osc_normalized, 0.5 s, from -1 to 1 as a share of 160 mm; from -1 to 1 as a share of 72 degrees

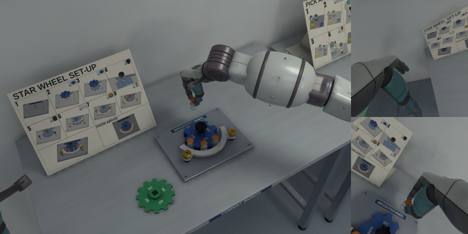R 832 -555 124, 2 -1 -100, 95 -32 2, 6, tips 21 38 153, 24 74 155, 9 56 79. L 777 144 316, 0 0 -100, -100 -1 0, 119, tips 22 14 152, 30 -130 154, 6 -130 154. Camera 267 107 946, 49 -49 -72, -75 -66 -6

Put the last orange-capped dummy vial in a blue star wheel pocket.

[-0.587, 0.031, -0.069, -0.002, -0.003, 0.034, 1.00, 0.000, 0.000, 0.000, 0.000, 0.000, 0.000, 0.000, 0.000, 0.000, 0.000, -0.001, 0.000, 0.000, 0.000, 0.000, -1.00, 0.000, 0.000, 0.000, 0.000, 0.000, 0.000, 0.000, 0.000, 0.000]
